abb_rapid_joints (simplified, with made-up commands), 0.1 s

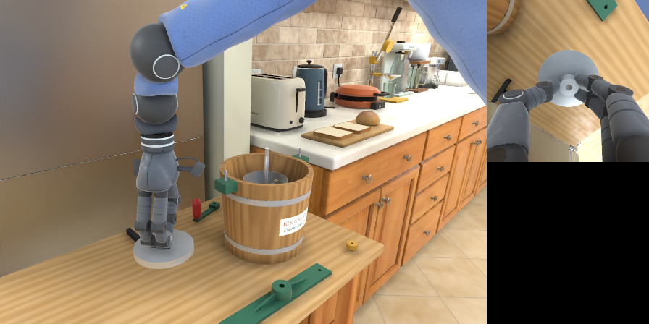R joints -29 134 16 114 -55 26 37, 661 -481 136, 0 1 -100, -22 98 1, 22, tips 0 -24 176, 15 20 177, -15 22 178. Torso joints 492. Base. Camera 290 38 513, 34 -88 -34, -93 -37 2
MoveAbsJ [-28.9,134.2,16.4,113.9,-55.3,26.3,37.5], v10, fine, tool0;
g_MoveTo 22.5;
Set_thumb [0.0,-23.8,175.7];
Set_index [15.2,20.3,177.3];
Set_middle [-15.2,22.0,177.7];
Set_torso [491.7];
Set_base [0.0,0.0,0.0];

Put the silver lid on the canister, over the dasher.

MoveAbsJ [-25.0,135.3,17.1,112.5,-58.8,31.0,35.7], v400, fine, tool0;
g_MoveTo 7.5;
Set_thumb [0.0,-8.4,170.2];
Set_index [15.2,8.9,173.5];
Set_middle [-15.2,9.2,173.8];
